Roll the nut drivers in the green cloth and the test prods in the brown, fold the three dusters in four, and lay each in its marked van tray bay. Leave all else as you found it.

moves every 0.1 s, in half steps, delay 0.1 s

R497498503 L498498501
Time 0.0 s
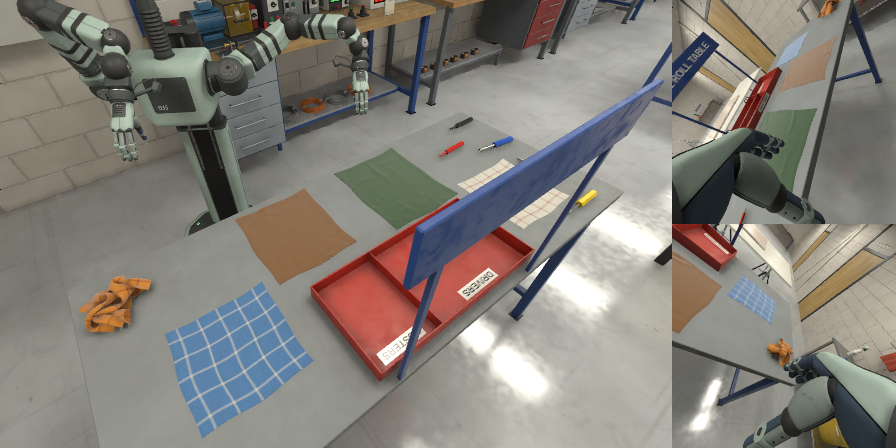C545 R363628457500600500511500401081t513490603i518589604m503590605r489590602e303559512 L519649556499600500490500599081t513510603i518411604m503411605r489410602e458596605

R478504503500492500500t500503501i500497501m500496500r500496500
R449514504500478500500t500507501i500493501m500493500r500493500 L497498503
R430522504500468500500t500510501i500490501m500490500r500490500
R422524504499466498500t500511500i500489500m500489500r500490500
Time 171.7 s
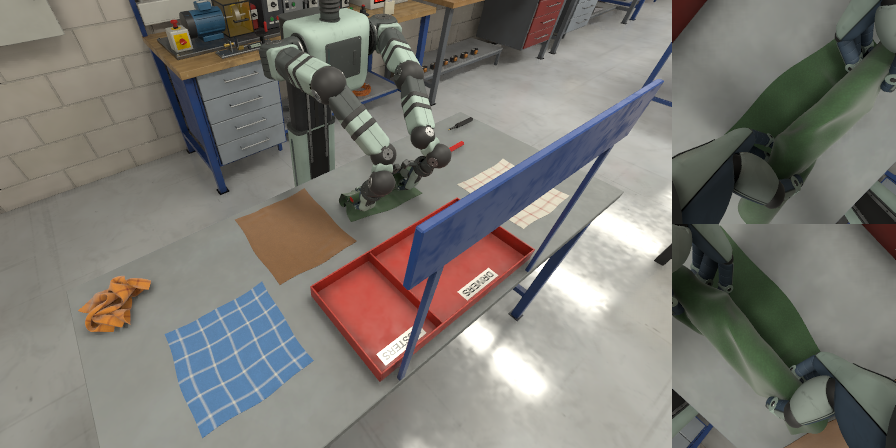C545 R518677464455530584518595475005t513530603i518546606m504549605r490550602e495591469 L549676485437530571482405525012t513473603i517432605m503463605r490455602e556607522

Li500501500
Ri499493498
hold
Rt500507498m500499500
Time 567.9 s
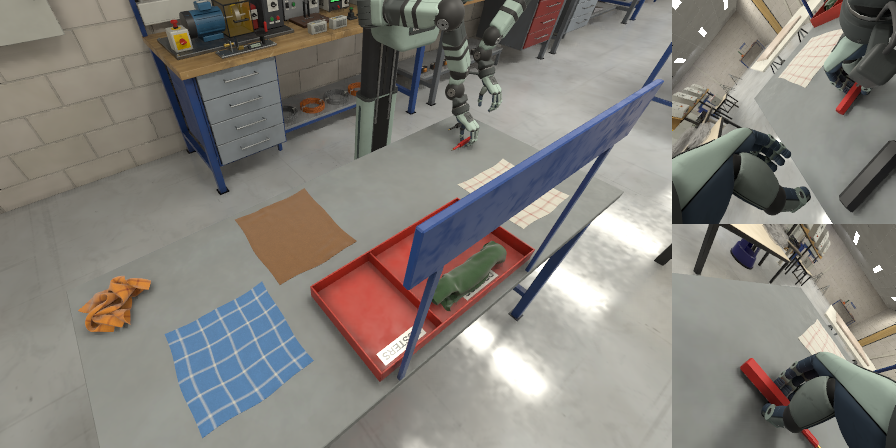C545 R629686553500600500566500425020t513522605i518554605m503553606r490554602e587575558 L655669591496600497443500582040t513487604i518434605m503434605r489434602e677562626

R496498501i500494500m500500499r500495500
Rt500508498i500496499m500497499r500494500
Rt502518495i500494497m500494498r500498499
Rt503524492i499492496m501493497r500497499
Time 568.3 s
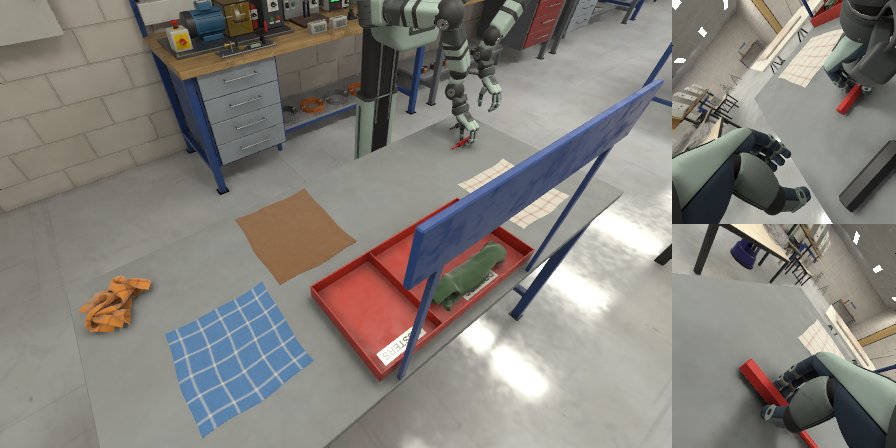C545 R629685553500600500566500425018t512520605i518550606m503551605r489549603e587575558 L655669591496600497443500582040t513487604i518434605m503434605r489434602e677562626

Rt502522493i499491496r500497499
Ri499489496m501493497
Rt499519494r501497499
Rr501497499
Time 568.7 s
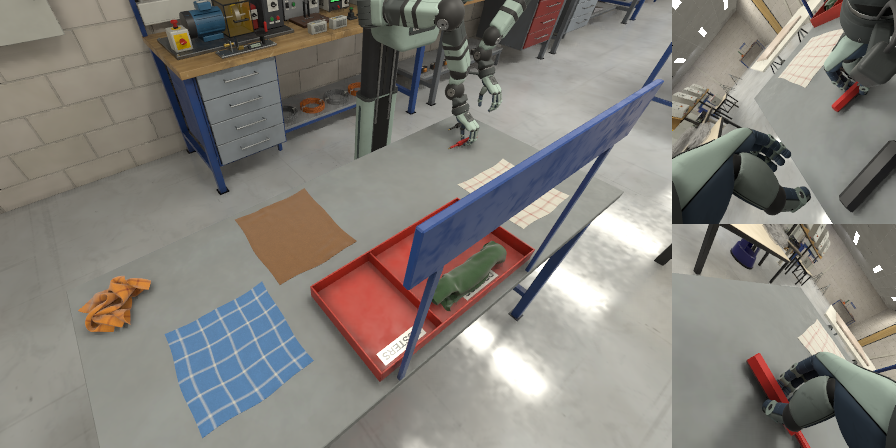C545 R629685553500600500566500425013t515524604i517551605m504550605r489548603e587575558 L655669591496600497443500582040t513487604i518434605m503434605r489434602e677562626

R496488499 L492500501
R492470501 L484500501
R487458500499502498500 L477502501501500497500
R485456501499504498500 L475502500
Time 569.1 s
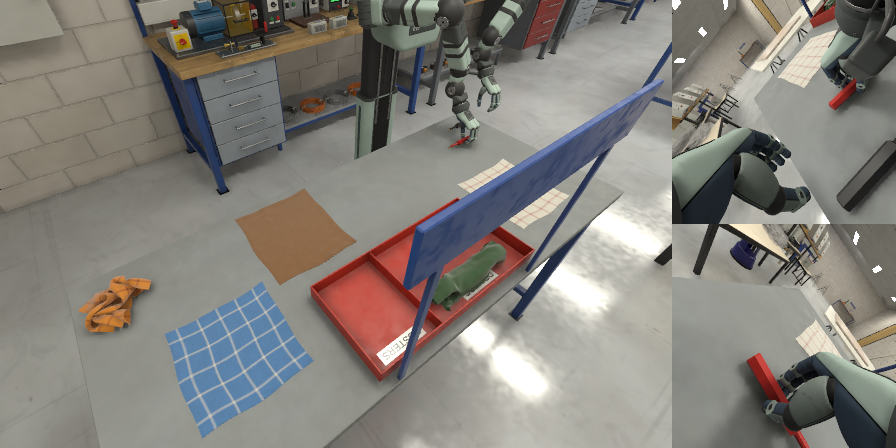C545 R629681553500600500566500425013t514524604i517551605m504550605r490548602e586570557 L653669591496600497443500582040t513487604i518434605m503434605r489434602e675563622

R475462500500504500500 L470504497502498499500
R454474500500506500500 L465510497504498499500
R441482500500506500500 L460512494501498497500
R436484498500506500500 L456514493501498497500
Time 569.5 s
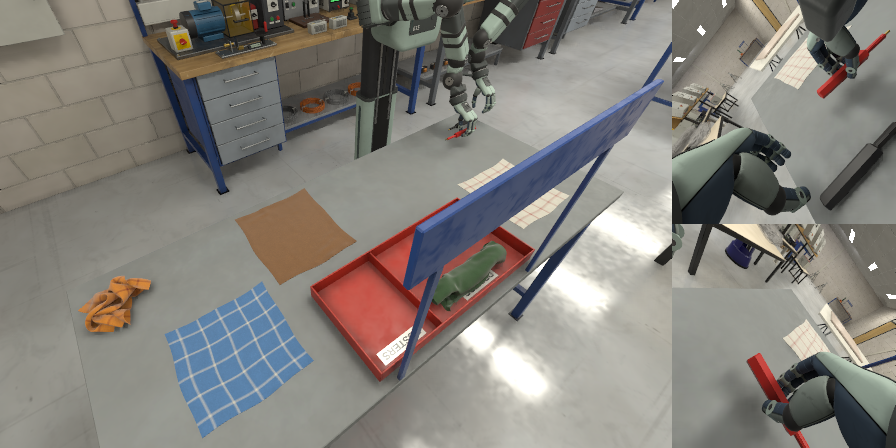C545 R621675553500600500563500423013t514524604i517551605m504550605r490548602e583564556 L647671590497600499442500582040t513487604i518434605m503434605r489434602e665565611

R434486498500506500500t498519493 L456514493501498497500
R435486502500506500500 L458512495501498497500
R437484501500506500500 L460512494501498497500
R437484501500506500500 L461514496501498497500
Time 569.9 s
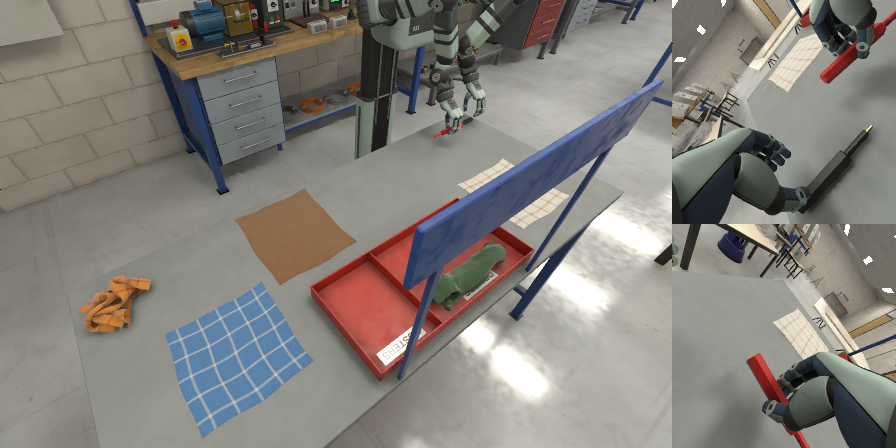C545 R608671552500600500560500420013t514524604i517551605m504550605r490548603e578560553 L639674588499600499441500581040t513487604i518434605m503434605r489434602e652570601

R452490501 L468510498
R477494501 L484504501
hold
hold
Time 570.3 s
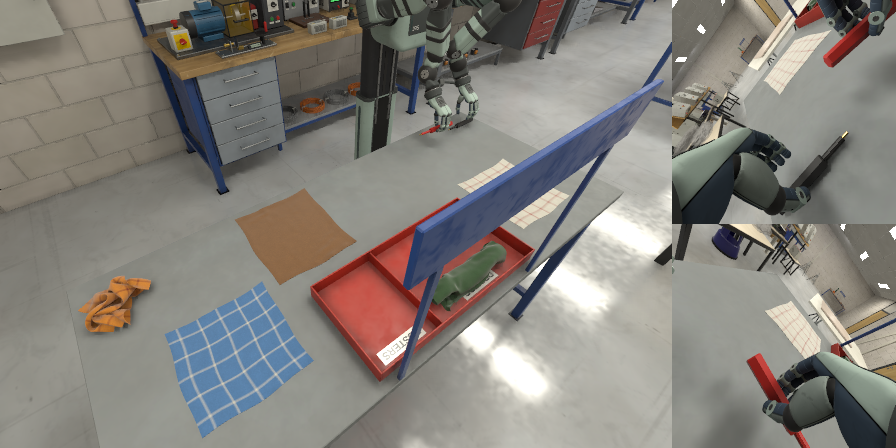C545 R599670552501600500558500419013t514524604i517551605m504550605r490548603e576558552 L633676587500600500440500580040t513487604i518434605m503434605r489434602e646573598

Rt497519494r500496498
hold
hold
R499500503 L499498503
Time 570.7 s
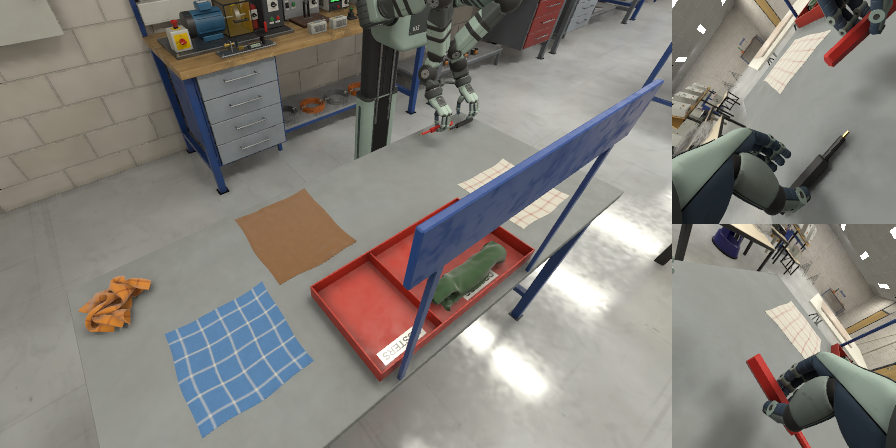C545 R600670552500600500558500419013t513524604i517550605m504550605r489548602e576558552 L634676588500600500440500580040t513487604i518434605m503434605r489434602e646573598

hold
R501500504 L501500502
hold
hold
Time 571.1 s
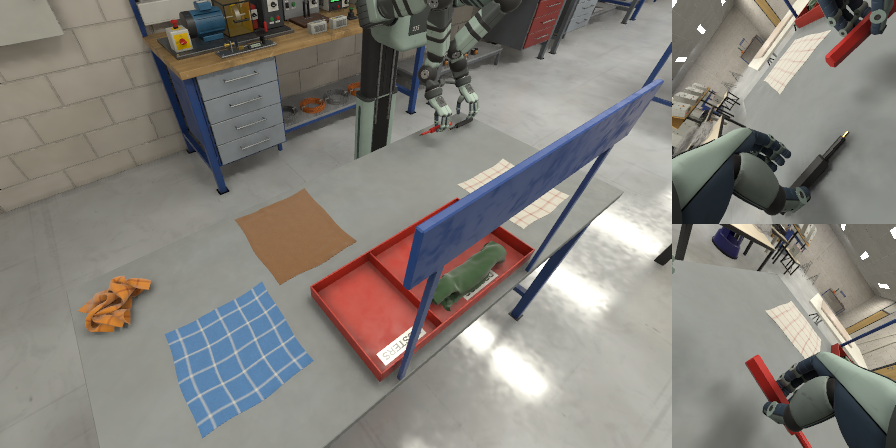C545 R600670552500600500558500419013t513524604i517550605m504550605r489548602e576559552 L634676588500600500440500580040t513487604i518434605m503434605r489434602e647573598

L497506503
L497514505
L499518504
L499520503
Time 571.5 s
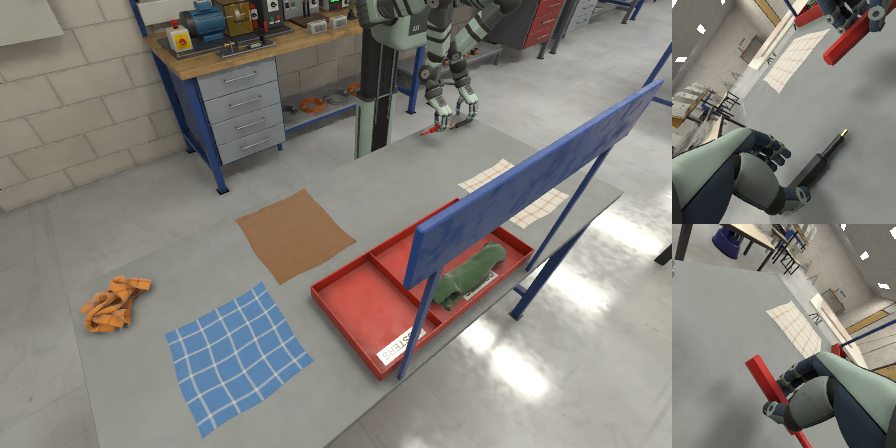C545 R600670552500600500558500419013t513524604i517550605m504550605r489548602e576559552 L634677588500600500440500580040t513487604i518434605m503434605r489434602e646575598

L499522503
L499522503
L499514503
hold
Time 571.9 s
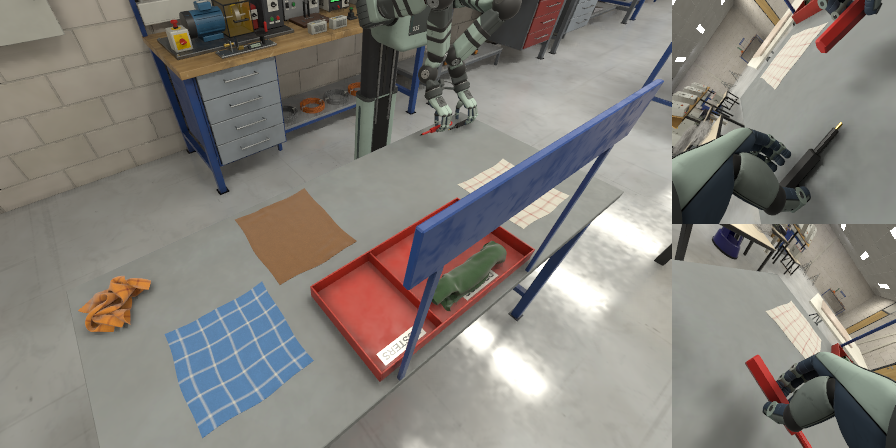C545 R600670552500600500558500419013t513524604i517550605m504550605r489548602e576559552 L634683588500600500440500580040t513487604i518434605m503434605r489434602e646580598

Rt499520493i500491497
hold
hold
L499502503
L499506503
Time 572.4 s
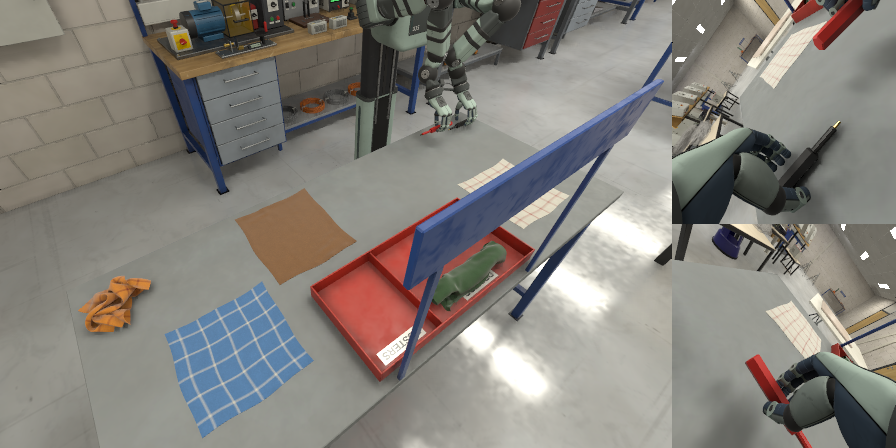C545 R600670552500600500558500419013t513524604i517550605m504550605r489548602e576559552 L634683588500600500440500580040t513487604i518434605m503434605r489434602e647580598

L499508503
L499506503
L499506503
L499508503
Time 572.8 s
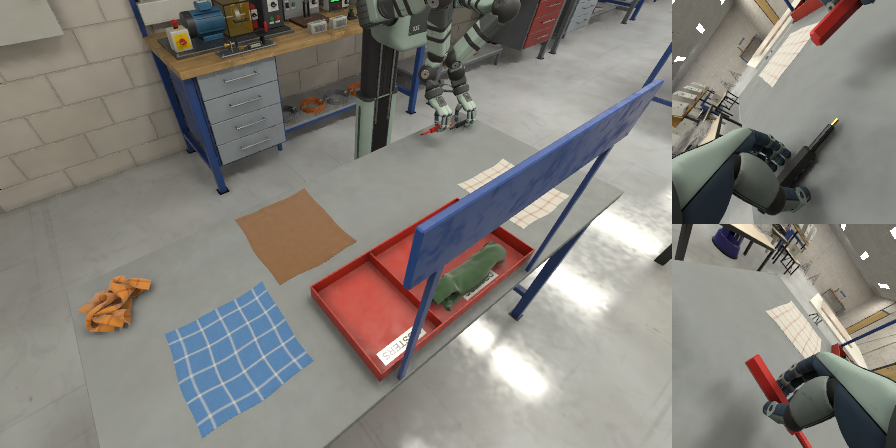C545 R600670552500600500558500419013t513524604i517550605m504550605r489548602e576559552 L634685588500600500440500580040t513487604i518434605m503434605r489434602e647581597

L499508503
L499508503
L497498503
hold
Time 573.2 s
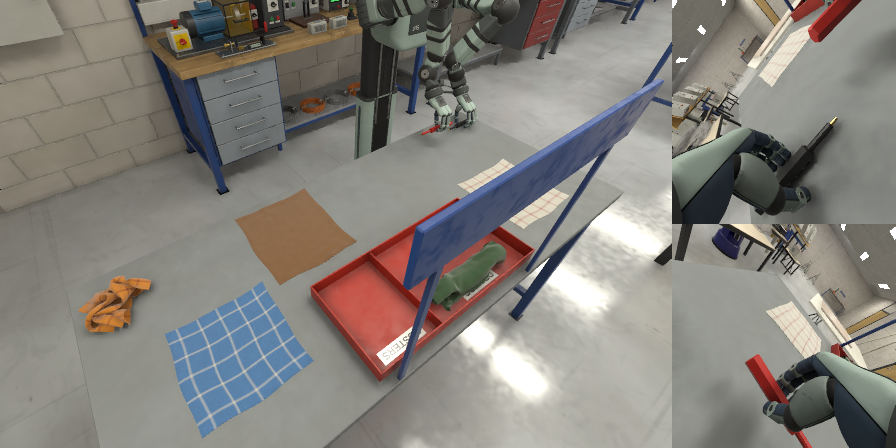C545 R600670552500600500558500419013t513524604i517550605m504550605r489548602e576559552 L634685588500600500440500580040t513487604i518434605m503435605r489434602e646582597

hold
hold
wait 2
Lt500496500i500504500m500503500r500504500
L499498503t500495500i500505500m500505500r500505500
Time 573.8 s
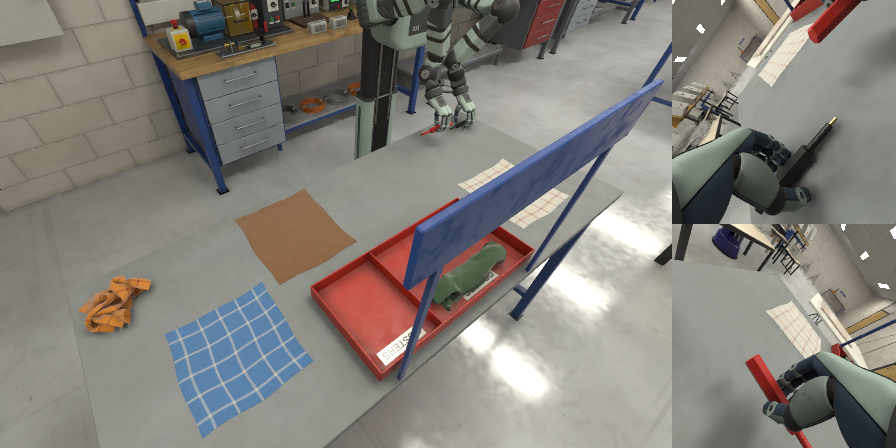C545 R600670552500600500558500419013t513524604i517550605m504550605r489548602e576559552 L634685588500600500440500580040t513487604i518434605m503435605r489434602e646582597

Li500505500r500505500
Lt500496500i500506500m500505500r500505500
Lt500496500i500506500m500505500r500505500
Li500506500r500505500
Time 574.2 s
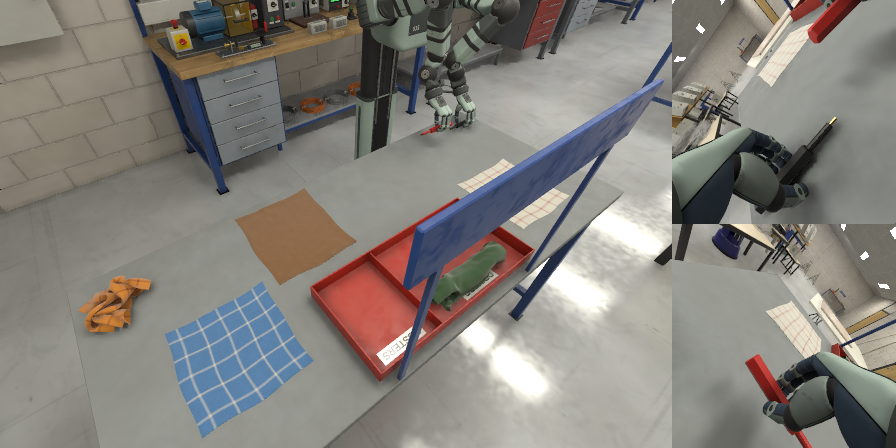C545 R600670552500600500558500419013t513524604i517550605m504550605r489548602e576559552 L634685588500600500440500580030t513482604i518440606m503440605r489439602e646582597

Lt500496500i500506500m500505500r500505500
Lt500496500i500506500m500505500r500505500
Lt500496500i500506500m500505500r500505500
L499498503t500501500m500505500r500506500
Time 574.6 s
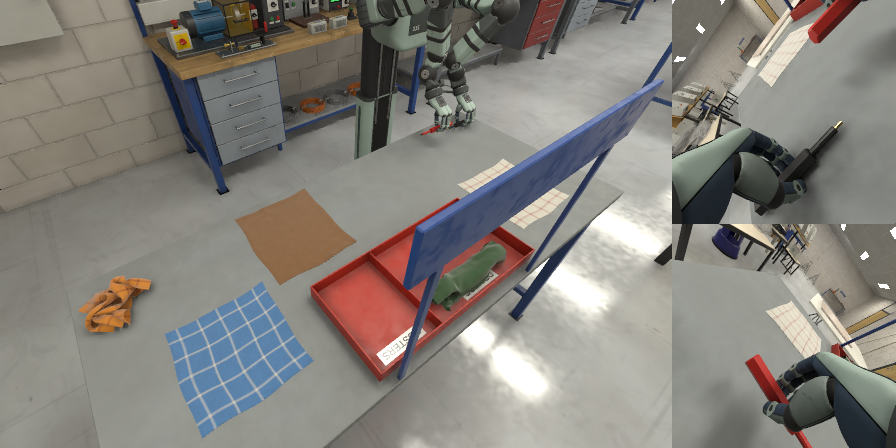C545 R600670552500600500558500419013t513524604i517550605m504550605r489548602e576559552 L634685588500600500440500580019t513478604i518448606m503446605r489446602e646582597

Li500501499m500505500r500503500
Lt500495499i500504499m500500499
Lt500485497i500507498m500500499r500501499
Lt501478494i499511497m500502499r500502499
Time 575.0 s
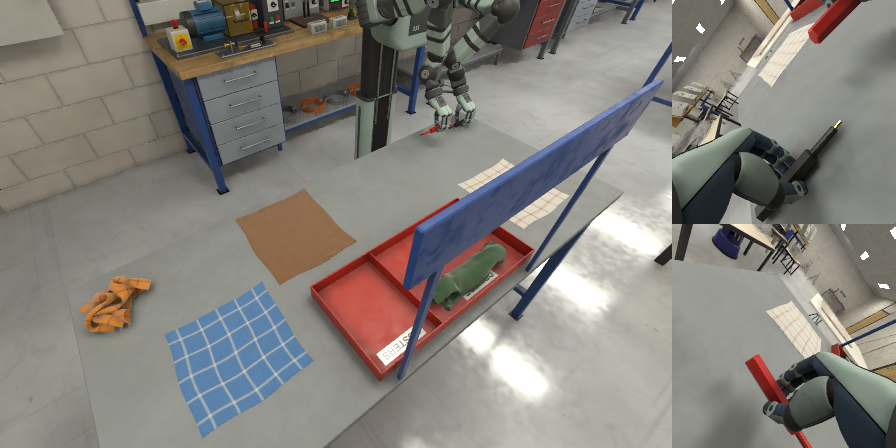C545 R600670552500600500558500419013t513524604i517550605m504550605r489548602e576559552 L634685588500600500440500580018t513480605i518450606m503449605r489449603e646582597

Lt501478493i499512495m500504498r500503499
Lt501479493i499514495m500506498
L499496503
L500482500
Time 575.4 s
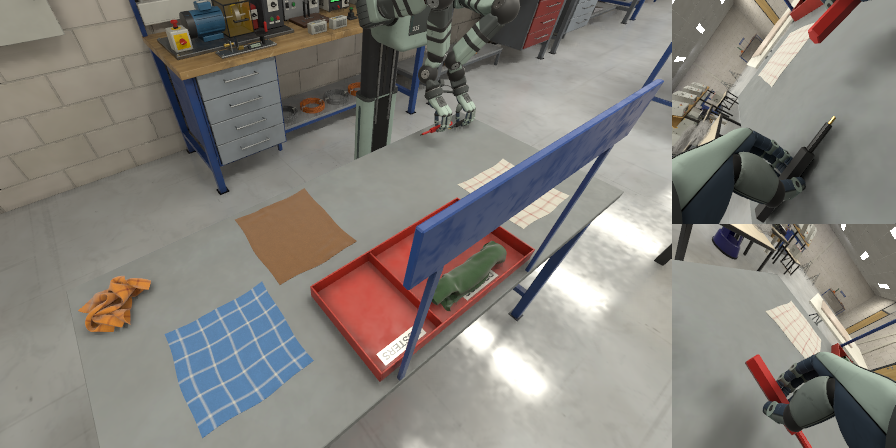C545 R600670552500600500558500419013t513524604i517550605m504550605r489548602e576559552 L634685588500600500440500580014t514476604i518450606m503449605r489449602e646581597

L501468497r501504499
L503462497
L503462495502502499500
L504460494
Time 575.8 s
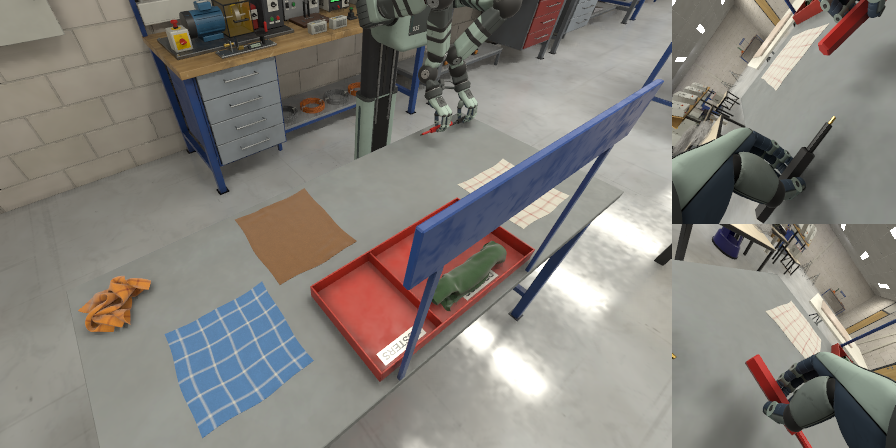C545 R600670552500600500558500419013t513524604i517550605m504550605r489548602e576559552 L635680587500600500440500580014t514476604i518450606m503450605r489450602e647576598

Rt499519494m500493497r501495498 L506458494500502500500
L508460493
L508462491500502500500
L503474495
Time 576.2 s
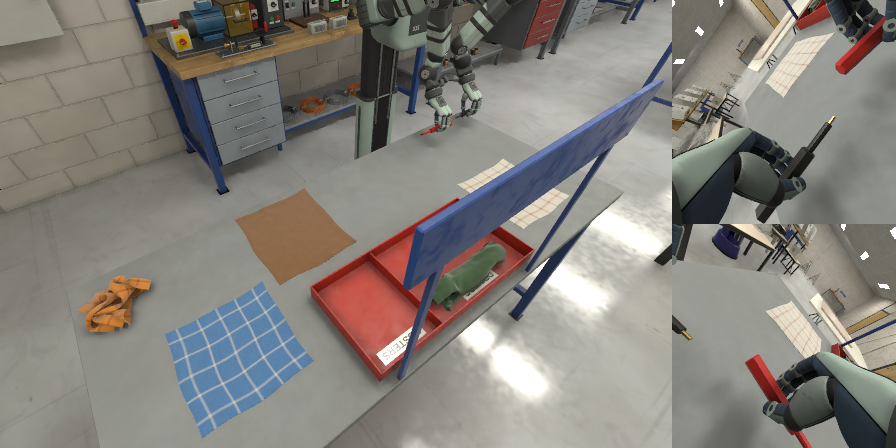C545 R600670552500600500558500419013t513524604i517550605m504550605r489548602e576559552 L637670585500600501442500581014t514476604i518450606m503450605r490450602e651564602

L500490500
hold
hold
Lt499480493 B500499500
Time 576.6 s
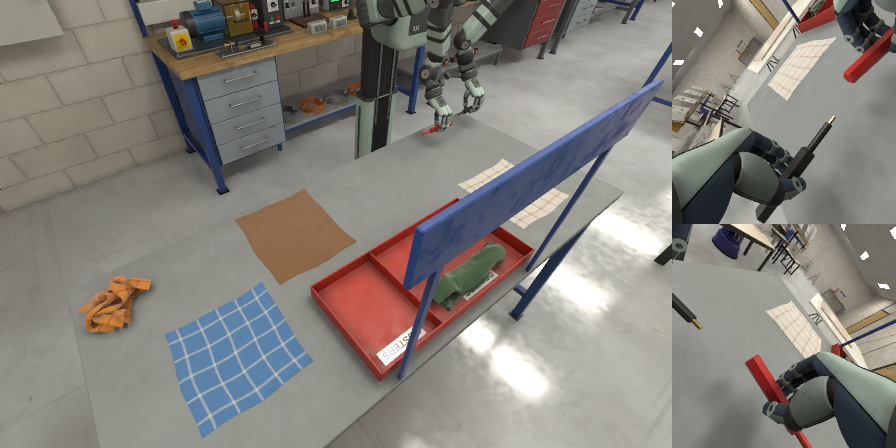C545 R600670552500600500558500419013t513524604i517550605m504550605r489548602e576559552 L637668584500600501442499582014t514476604i518450606m503450605r490450602e651563603

B500495500
B501490500
B501485500
B502480500
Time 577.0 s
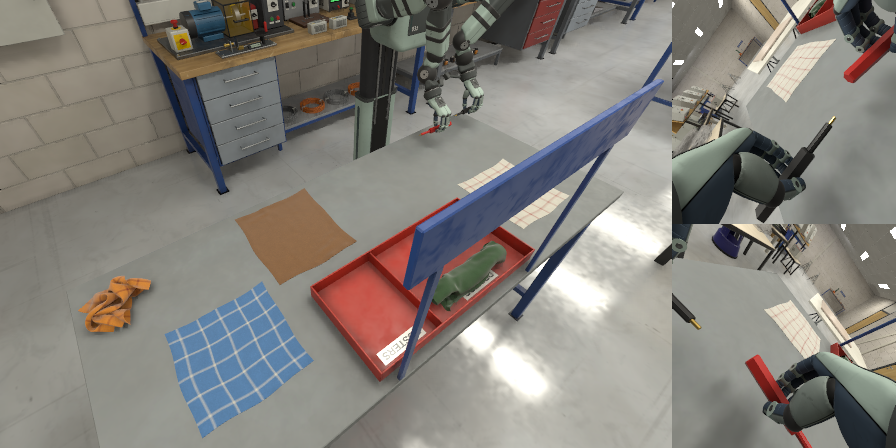C545 R598670551500600500558500419013t513524604i517550605m504550605r489548602e575559551 L635668583500600501442499582014t513477604i518451606m503450605r490450602e649563601

B502475500
B502471501
B502466501
B503461500
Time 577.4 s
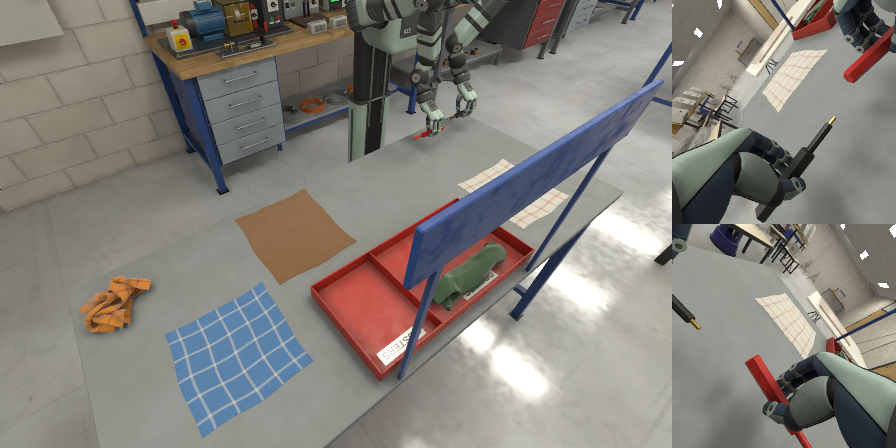C545 R588670542500600500558500419013t513524604i517550605m504550605r489548602e564559542 L625668574500600501442499581014t513477604i518451606m503450605r490450602e638563592

B503457500
B504453501
B504449501
B504446500
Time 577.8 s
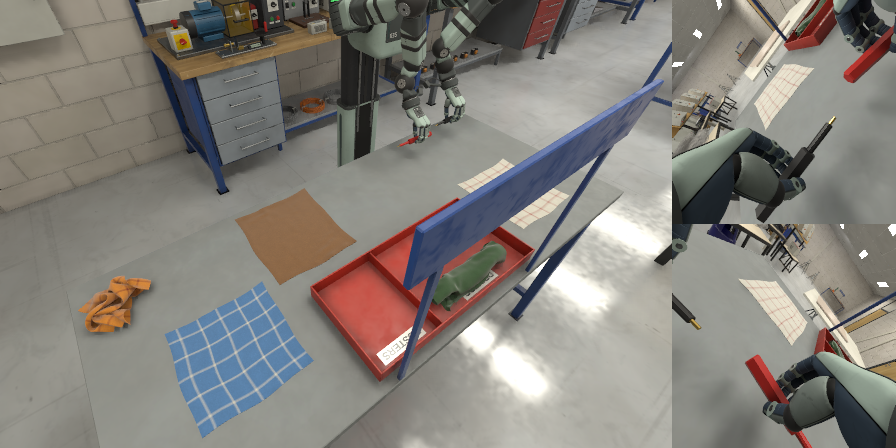C545 R574670531500600500558500419013t513524604i517550605m504550605r489548602e552559532 L611668563500600501442499581014t513477604i518451606m503450605r490450602e627563583

B504443500
B505440501
B505438501
B505436501
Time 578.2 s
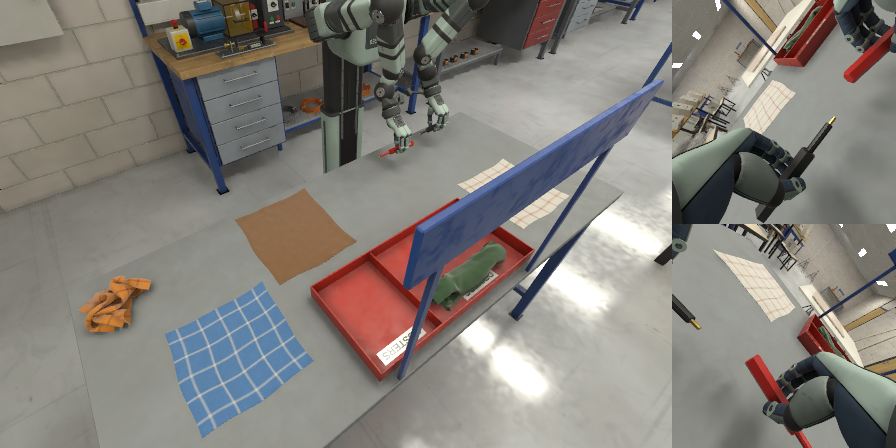C545 R555670515500600500559500419013t513524604i517550605m504550605r489548602e533559517 L591668547500600501442499581014t513477604i518451606m503450605r490450602e608563568

B505434501
B505432501
B505431500
B505431500
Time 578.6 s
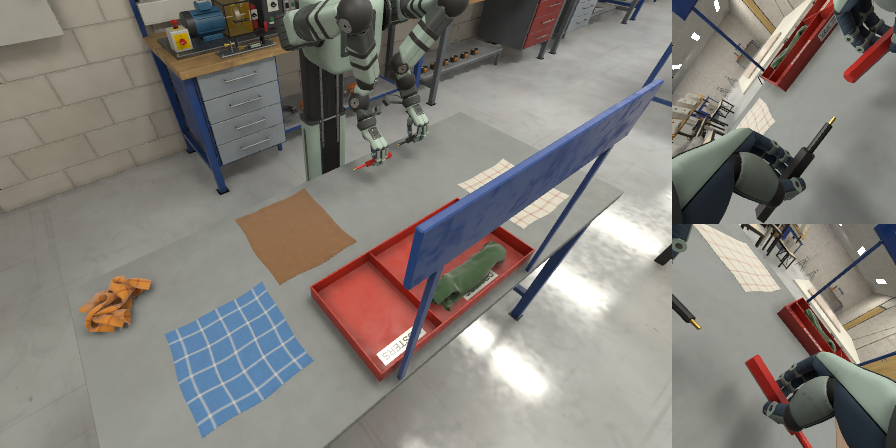C545 R532670496500600500559500419013t513524604i517550605m504550605r489548602e511559498 L569668529500600501441499581014t513477604i518451606m503450605r490450602e586563550

B505430501
B505431501
B505430501
B505432501
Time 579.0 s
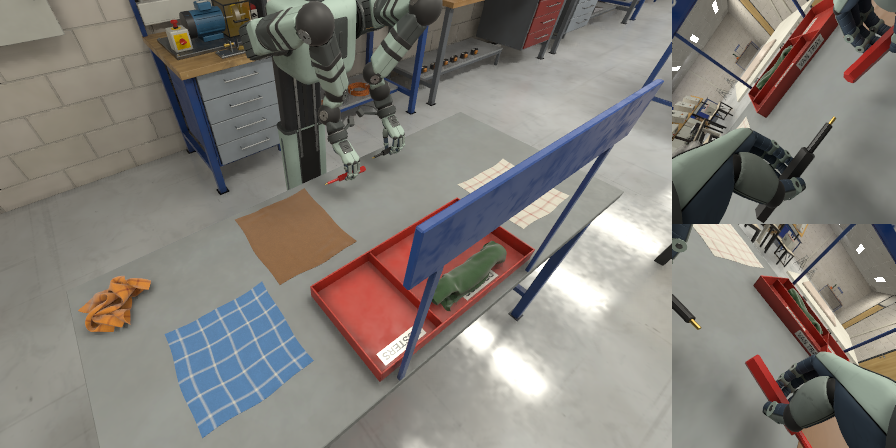C545 R509670477500600500559500419013t513524604i517550605m504550605r489548602e488559479 L545668509500600501441499581014t513477604i518451606m503450605r490450602e562563530

B505434501
B505434500
B505438500
B505439501
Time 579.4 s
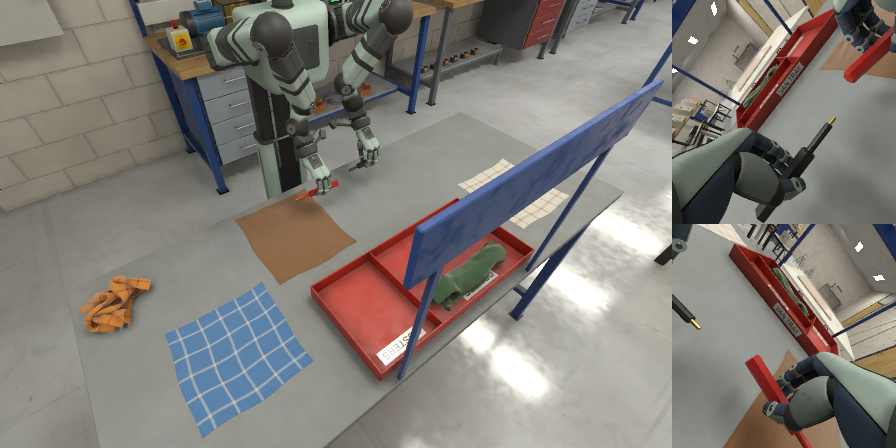C545 R484670456500600500559500419013t513524604i517550605m504550605r489548602e460559456 L520668489500600501441499581014t513477604i518451606m503450605r490450602e535563507

B504442501
B504446501
B504449500
B504453500
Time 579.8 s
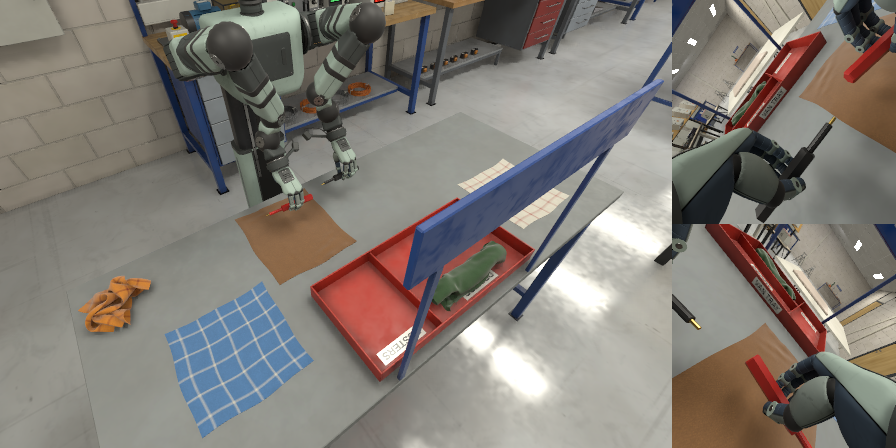C545 R467670442501600500559500419013t513524604i517550605m504550605r489548602e446559444 L504668475500600501441499581014t513477604i518451606m503450605r490450602e520563495

Lt498480493 B503457501
B503461501
B502465500
B502469500
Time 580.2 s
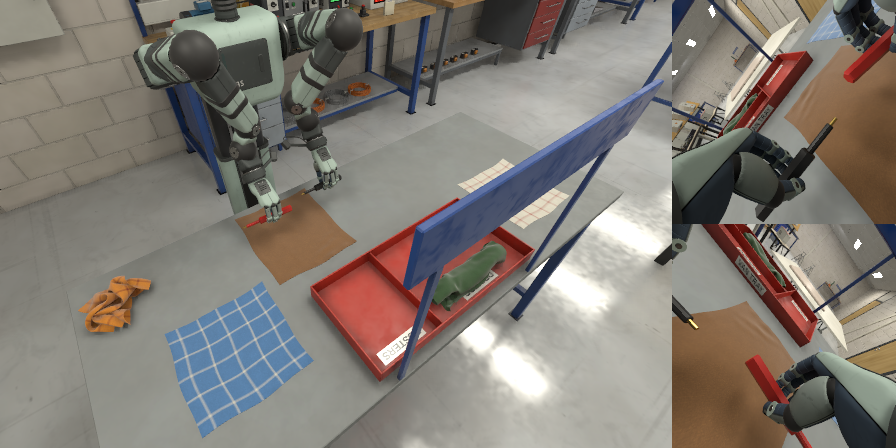C545 R452670429500600500559500419013t513524604i517550605m504550605r489548602e428559429 L488668462500600501441499581014t512477604i518451606m503450605r489449603e502563481

B502474501
B502479501
B501484500
B501489500
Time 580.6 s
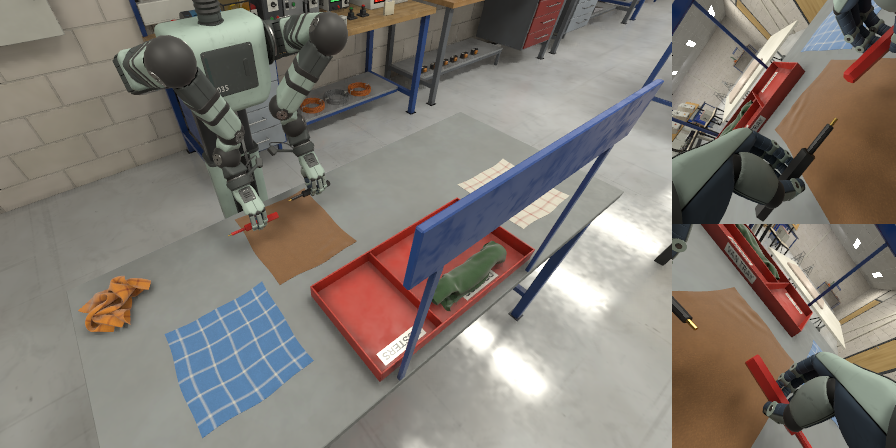C545 R445670423500600500559500420013t513524604i517550605m504550605r489548602e421559423 L481668456500600501441499581014t512477604i518451606m503450605r489449603e495563475

B500495500
hold
hold
hold
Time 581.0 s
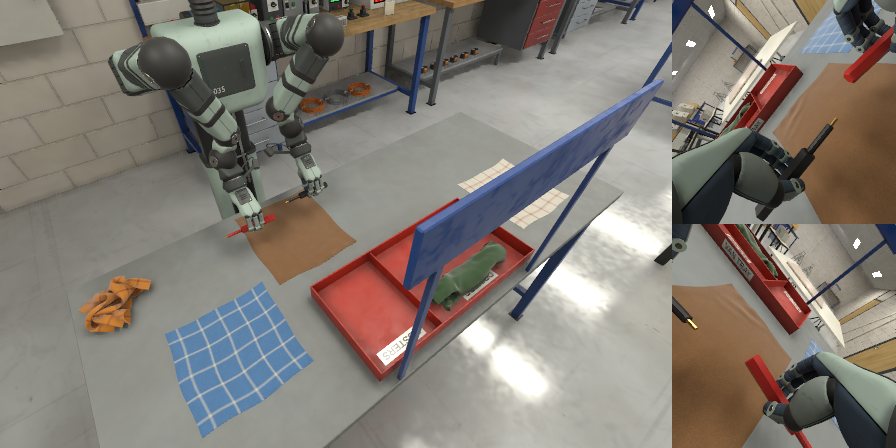C545 R444670423500600500559500420013t513524604i517550605m504550605r489548602e420559422 L480668455500600501441499581014t512477604i518451606m503450605r489449603e494563474

Ri500492498m500493497r501495498
hold
hold
hold
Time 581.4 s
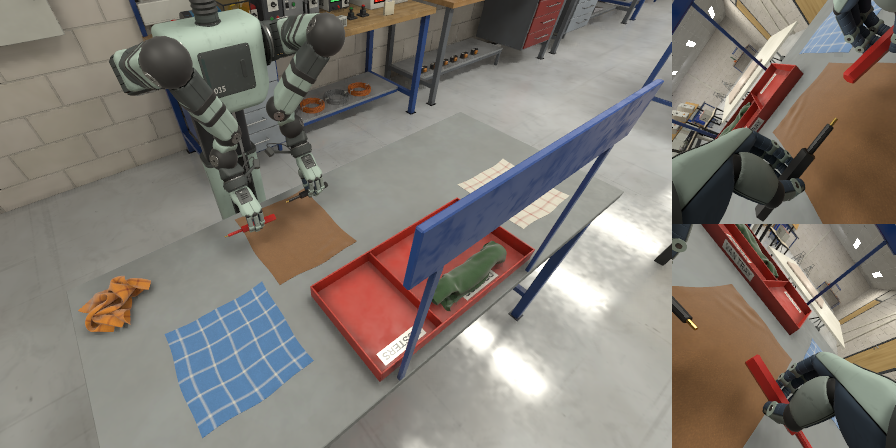C545 R444670423500600500559500420013t513524604i518551606m503550605r490548602e420559422 L480668455500600501441499581014t512477604i518451606m503450605r489449603e494563474

Lt500479493m501504499r500505498
hold
hold
R514504523500498500500 L514500518
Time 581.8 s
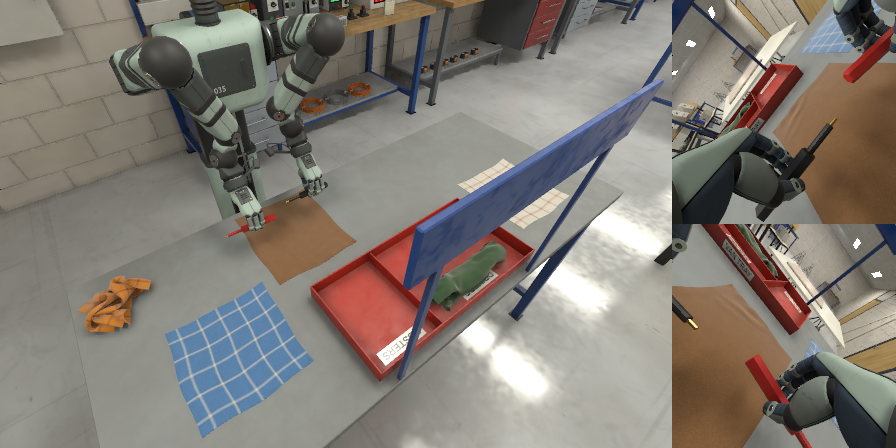C545 R444670423500600500559500420013t513524604i518551606m503550605r490548602e420559422 L480668455500600501441499581014t512477604i518451606m504450605r489450602e494563474

R530508541500494500500 L530500534499502503500
R537508549500492500500 L539500544497502503500
R538510553500492500500 L540502546
R536510552500494500500e526532517 L537502543498500501500
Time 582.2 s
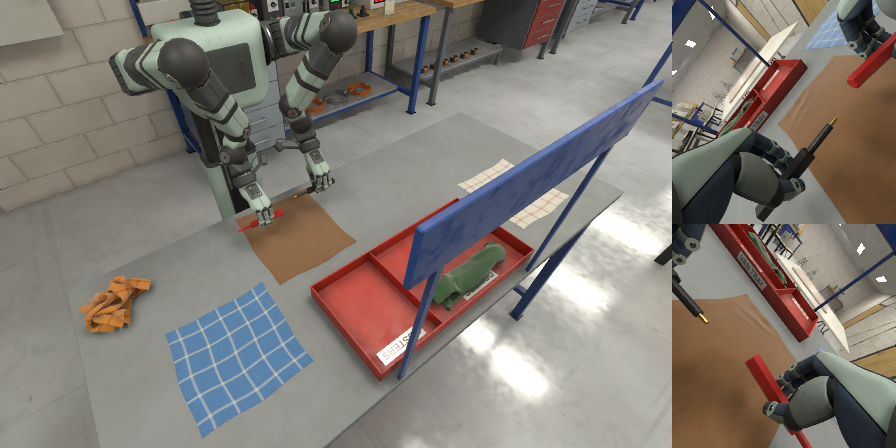C545 R451672432500600500563500423013t513524604i518551606m503550605r490548602e429562429 L488669463498600499442500581014t512477604i518451606m504450605r489450602e504563481

R534510548500494500500e511542496 L536500539499502503500
R534510546500494500500e512544498 L536500539499502503500
R534510546500492500500e514542504 L536500539496502501500
R535510550499492498500e515542508 L537500543
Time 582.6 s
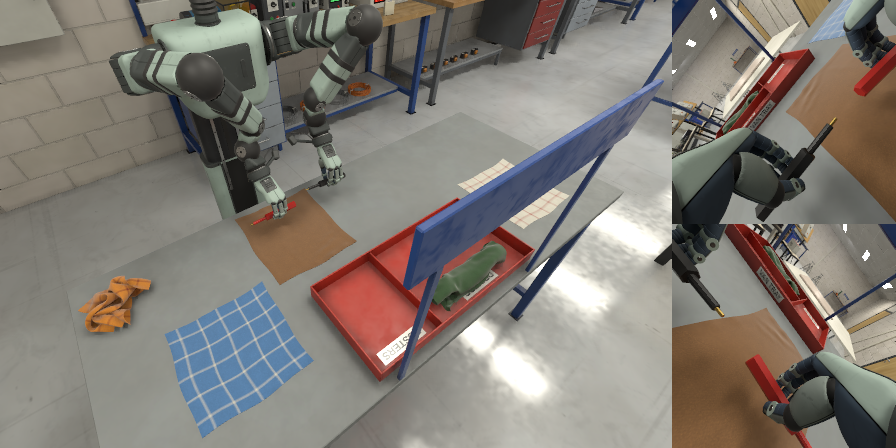C545 R458674441500600500567500425013t513524604i518551606m503550605r490548602e431569430 L495669471497600498442499582014t512477604i518451606m504450605r489450602e518564494

R532508546499494498500e514536510 L534500539499502503500
R516504529500496500500e508526504 L520498523
R501500510 Lt501479493m500504498
L494498496
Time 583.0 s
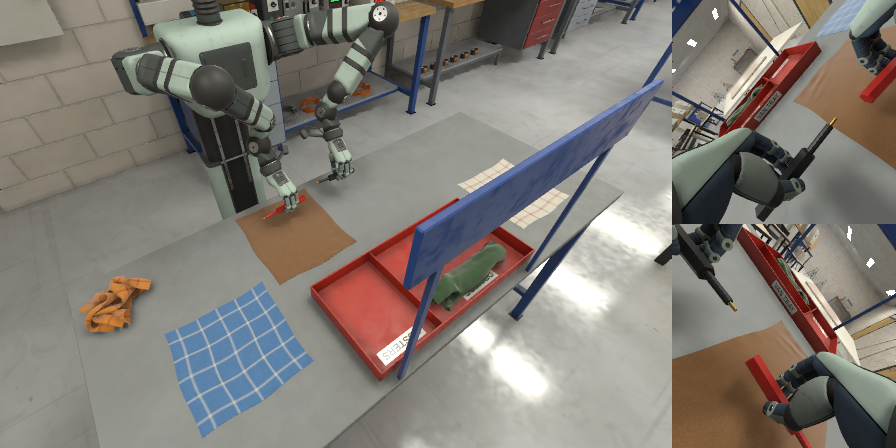C545 R464676449500600500570500428013t513524604i518551606m503550605r490548602e434576432 L501670478495600497443500582014t512477604i518451606m504450605r489450602e531569522

hold
R497500499
hold
R500502506
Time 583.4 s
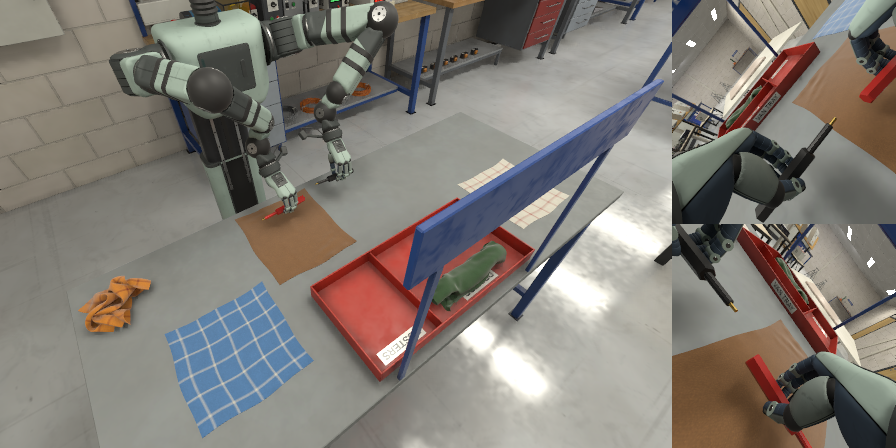C545 R464676448500600500570500428013t513524604i518551606m503550605r490548602e434576431 L501670477495600497443499582014t513477604i518451606m504450605r489450602e531569522

R501506508
R500512506
R497518503e503524497 L496498499499500498500
R496520499498500501500e497532490
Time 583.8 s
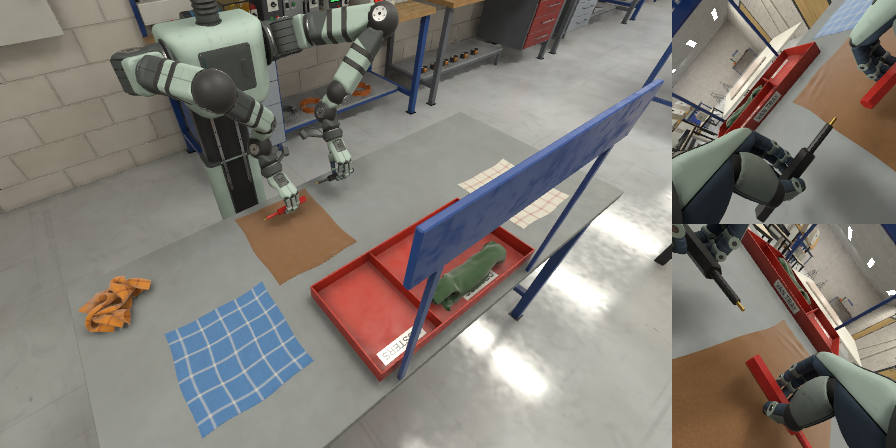C545 R464679449500600500570500428013t513524604i518551606m503550605r490548602e435579432 L501670477496600497443500582014t513477604i518451606m504450605r489450602e532569522

R497520499e494532489
R498516501e497524490
hold
hold
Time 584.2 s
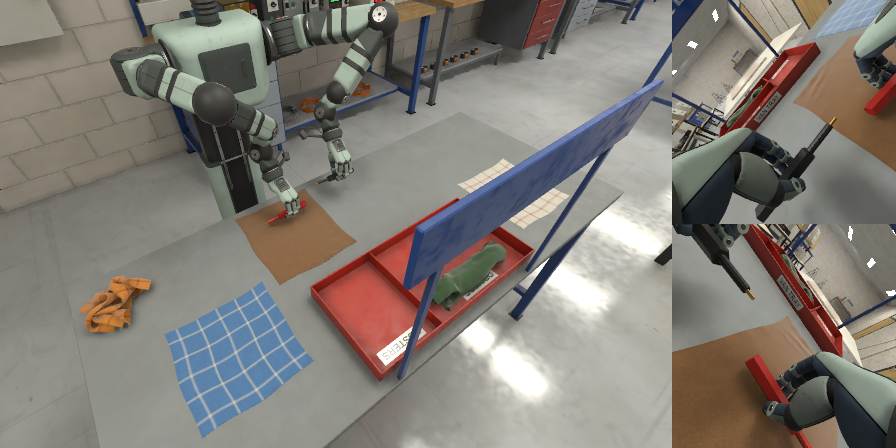C545 R464682449500600499570500428013t513524604i518551606m503550605r490548602e434584431 L501670477496600497443500582014t513477604i518451606m504450605r489450602e531569522

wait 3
R496498499
hold
hold
Ri500491497r501496498
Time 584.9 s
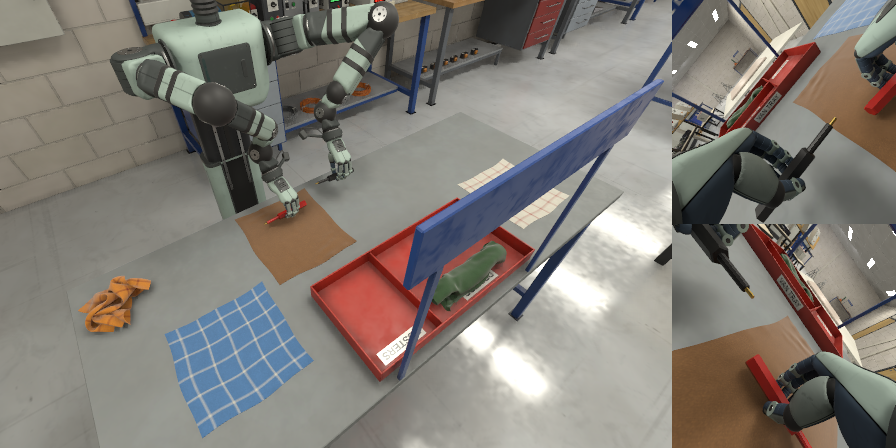C545 R464682449500600499570500428013t513524604i518551606m503550605r490548602e434584430 L501670477496600497443500582014t513477604i518451606m504450605r489450602e531569522

hold
hold
R496502501
R496506499
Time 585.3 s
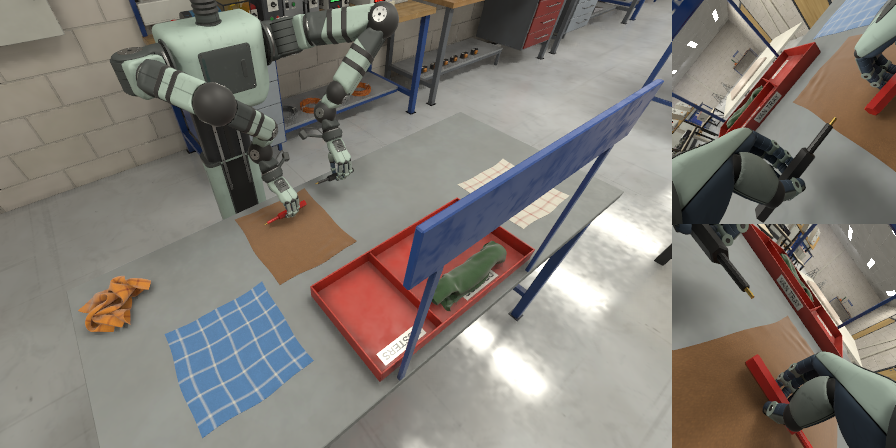C545 R464682449500600499570500428013t513524604i519550606m503550605r490549602e434584430 L501670477496600497443500582014t513477604i518451606m504450605r489450602e531569522

R496508499
R498508501
R498506501501500497500
R496506501r500497499
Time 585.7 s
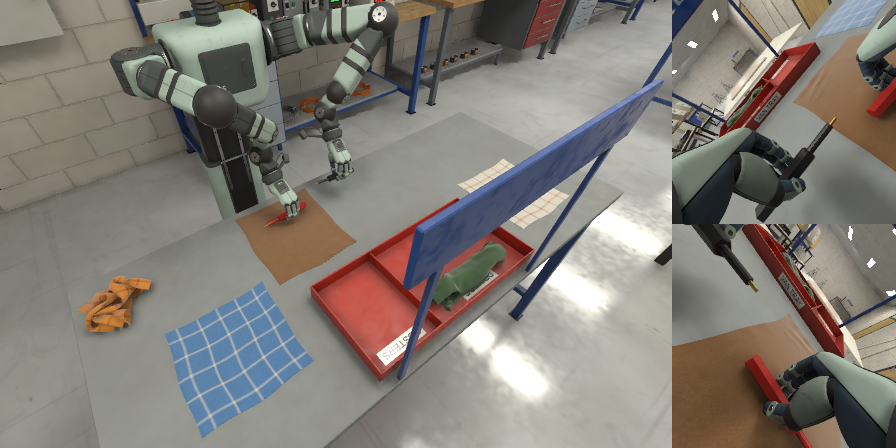C545 R464684449500600500570500428013t513524604i519550606m503550605r490549602e434586430 L501670477496600497443500582014t513477604i518451606m504450605r489450602e531569522

R496508501
R496508501
R496508501
R498498501t502521493i498488496r500498499
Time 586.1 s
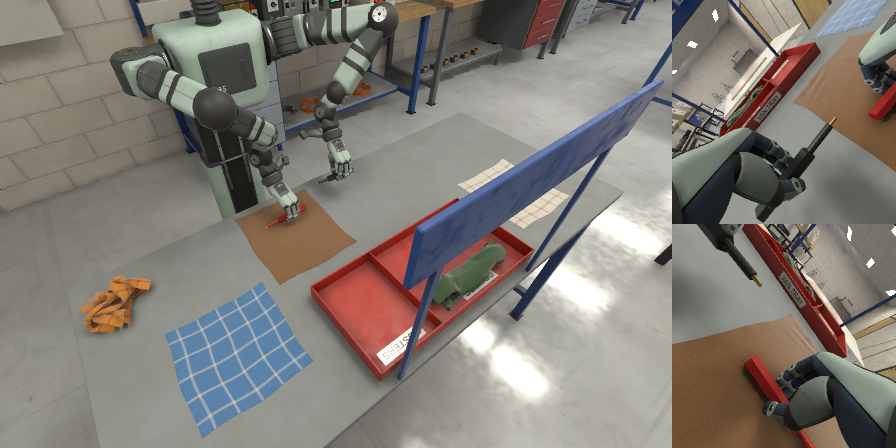C545 R464686449501600500570499428013t513524604i519550606m503549605r490549602e434587430 L501670477496600497443500582014t513477604i518451606m504450605r489450602e531569522

R496498501
hold
hold
hold
